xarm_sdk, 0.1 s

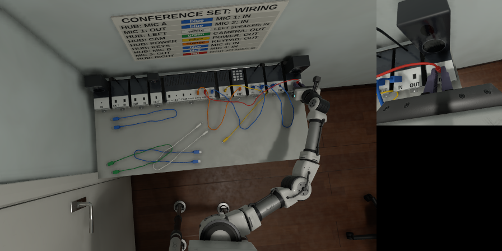R 880 -414 62, 64 9 -76, 13 -99 0, 10. Base. Camera 489 109 1319, 13 1 -99, 4 -100 0
arm.set_servo_cartesian([879.9, -413.7, 62.5, -179.8, -40.4, 7.6])
arm.set_gripper_position(81)
base.move(0.0, 0.0, 0.0)

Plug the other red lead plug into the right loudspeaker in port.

arm.set_servo_cartesian([880.1, -413.7, 53.6, -179.7, -40.0, 7.5])
arm.set_gripper_position(3)
base.move(0.2, 0.0, 0.0)
